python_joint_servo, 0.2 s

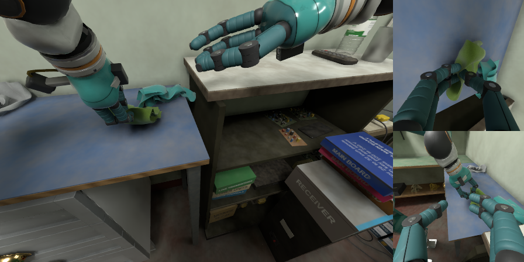R joints 65 62 -65 107 144 -37 12, 413 -12 1007, -6 94 -35, 100 8 6, 40, tips 0 -29 145, 12 28 147, -12 28 147. L joints 68 53 -72 121 42 -88 -83, 465 165 880, 50 12 -86, 84 21 51, 0, tips 0 9 145, 12 -3 146, -12 -3 147. Torso joints 487. Base. Head 0 40. Camera 193 0 1053, 77 0 -64, 0 -100 0
right.servo_j([1.127, 1.078, -1.138, 1.862, 2.507, -0.643, 0.211])
right.gripper.move(0.040)
right.move_thumb(0.000, -0.029, 0.145)
right.move_index(0.012, 0.028, 0.147)
right.move_middle(-0.012, 0.028, 0.147)
left.servo_j([1.191, 0.927, -1.263, 2.106, 0.739, -1.528, -1.443])
left.gripper.move(0.000)
left.move_thumb(0.000, 0.009, 0.145)
left.move_index(0.012, -0.003, 0.146)
left.move_middle(-0.012, -0.003, 0.147)
torso.move(0.487)
base.move(0.000, 0.000, 0.000)
head.move(0.000, 0.699)

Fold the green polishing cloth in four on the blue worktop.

left.servo_j([1.217, 0.957, -1.237, 2.115, 0.786, -1.534, -1.466])
left.move_thumb(0.000, -0.012, 0.134)
left.move_index(0.012, 0.011, 0.139)
left.move_middle(-0.012, 0.013, 0.138)
